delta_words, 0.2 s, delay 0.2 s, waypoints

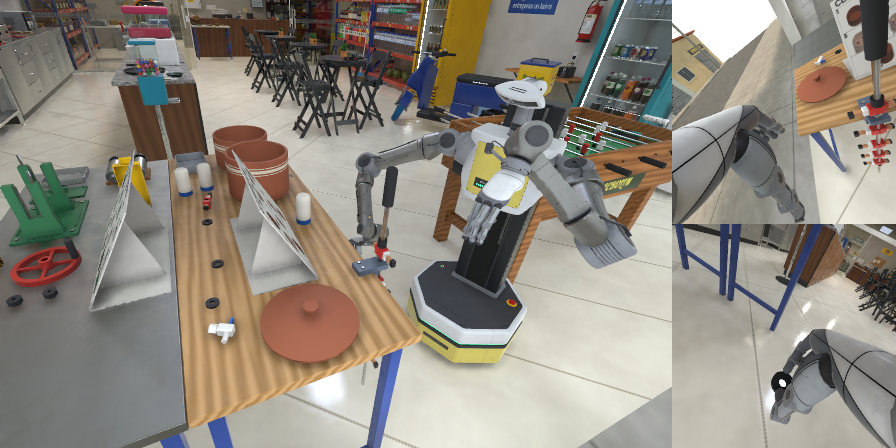R 121 1058 1322, -15 98 -10, -57 0 82, 14, tips 16 30 122, 18 74 123, 7 47 75, -11 45 66. L 381 455 711, 0 100 0, 70 0 71, 104, tips 9 10 133, 25 -112 135, 7 -113 135, -11 -113 131. Base. Camera 1481, 2 54 84, 100 -4 0

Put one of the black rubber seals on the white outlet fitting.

R left 1 up 43 tipaway 0 close 14t500503499i499499499m500500500r500500500 L near 1 tipaway 0 B500499500
